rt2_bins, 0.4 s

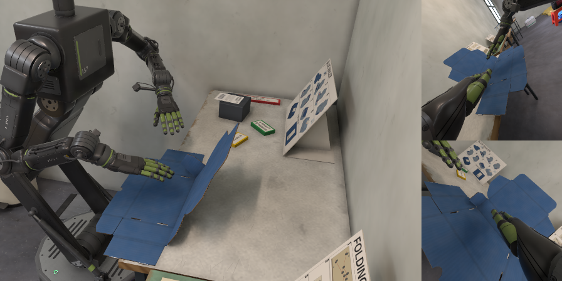R 360 -207 842, 21 10 -97, 85 48 23, 29, tips 56 104 75, 27 143 97, 4 153 102, -18 145 98, -40 123 85. L 309 105 851, 17 -27 -95, -51 80 -32, 28, tips 55 -104 74, 26 -140 101, 4 -153 102, -17 -145 97, -39 -121 88. Base. Camera 849 -1096 1614, -25 82 -52, 95 31 4

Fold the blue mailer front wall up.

0 128 128 128 128 128 128 96 138 75 160 124 106 146 128 105 143 130 113 140 131 123 135 128 128 128 128 128 128 180 128 128 128 128 128 128 128 128 128 128 128 128 128 128 128 128 128 128
